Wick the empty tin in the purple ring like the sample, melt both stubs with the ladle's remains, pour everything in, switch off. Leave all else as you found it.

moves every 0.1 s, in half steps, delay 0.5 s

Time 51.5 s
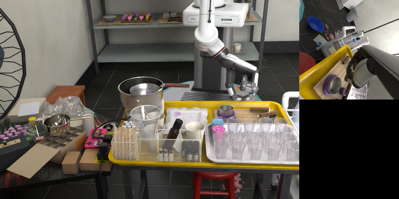C526 R583649534504589454599502513000t524557654i527575656m510564592r486560582l469559574e557497600

R498504507475514498500
R498504507473512499500
R497506505472508501500
R498506507470502502500
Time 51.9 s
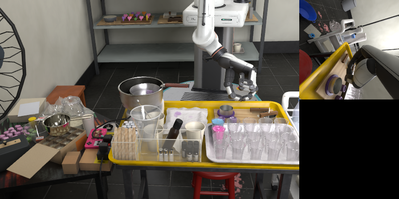C526 R582649535499580440600501500000t524557654i527575656m510564592r486560582l469559574e556495601

R500506506469500503500
R501506507469500503500
R501508507470500505500
R500508506470500505500
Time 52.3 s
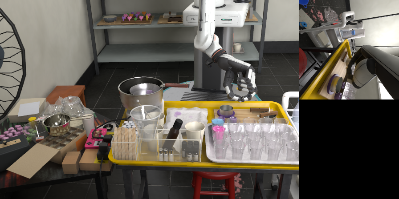C526 R582649536492568427599500489000t524557654i527575656m510564592r486560582l469559574e556499599

R500508506470500502500
R500508506473500502500
R501512504477500504500
R503520503486500502500
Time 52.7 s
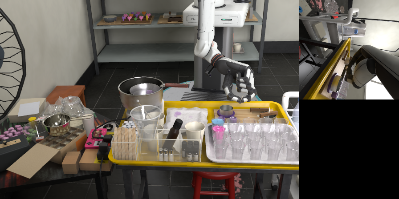C526 R581650536490550414599500489000t524557654i527575656m510564592r486560582l469559574e555508595

R501524502
R500516503
hold
hold
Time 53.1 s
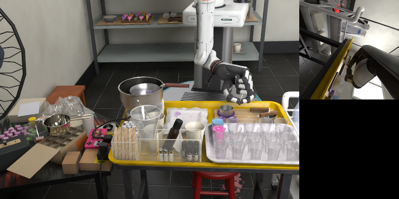C526 R581651536489532406599500488000t524557654i527575656m510564592r486560582l469559574e554521592

R500498500
hold
R500502500
R500504500
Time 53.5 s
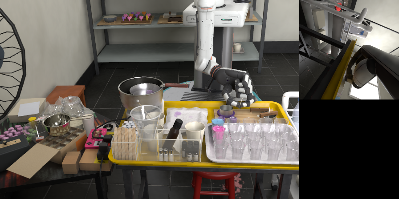C526 R581655537489528405599500488000t524557654i527575656m510564592r486560582l469559574e554529591

R500508503
R500508503
R500506503
R500504500
R498502501
R498502501
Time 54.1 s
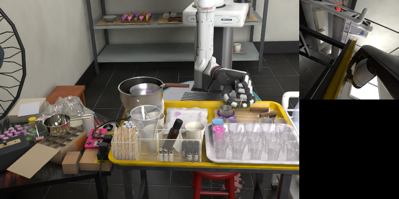C526 R581656536489528405599500488000t524557654i527575656m510564592r486560582l469559574e554529591

hold
R501502502
hold
R498498501
